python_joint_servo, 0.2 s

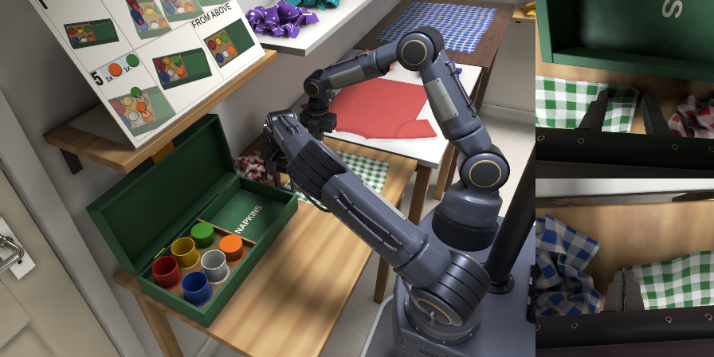R joints -9 39 -19 79 -10 62 -92, 546 -269 22, 0 0 -100, -100 -2 0, 2. L joints -15 60 27 64 -42 76 -41, 547 -39 17, 0 0 -100, 100 1 0, 42. Torso joints 331. Base. Camera 93 744 802, 42 -65 -64, -87 -49 -8
right.servo_j([-0.161, 0.672, -0.330, 1.379, -0.170, 1.090, -1.608])
right.gripper.move(0.002)
left.servo_j([-0.263, 1.046, 0.471, 1.120, -0.729, 1.322, -0.718])
left.gripper.move(0.042)
torso.move(0.331)
base.move(0.000, 0.000, 0.000)

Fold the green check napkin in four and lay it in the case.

right.gripper.move(0.005)
left.servo_j([-0.262, 1.052, 0.468, 1.120, -0.731, 1.315, -0.718])
